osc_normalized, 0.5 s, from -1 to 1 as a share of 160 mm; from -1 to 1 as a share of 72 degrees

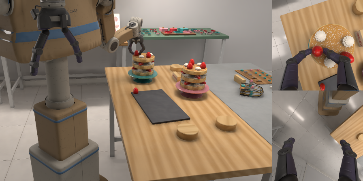R 365 -249 1301, 0 0 -100, 0 100 0, 126, tips 0 -74 146, 0 74 147. L -100 719 1050, -21 33 -92, 84 54 1, 29, tips 0 22 146, 0 -23 146. Base. Camera 941 -661 1522, -55 73 -40, 79 61 3

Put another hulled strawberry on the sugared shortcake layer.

[0.000, 0.000, 0.000, 0.000, 0.000, 0.000, -1.00, 0.000, 0.000, 0.000, 0.000, 0.000, 0.000, 0.000, 0.000, 0.000, 0.000, 0.000, 0.000, 0.42, 0.000, 0.042, 0.000, 0.000, -0.050, 0.008, 0.000, 0.000, 0.000]
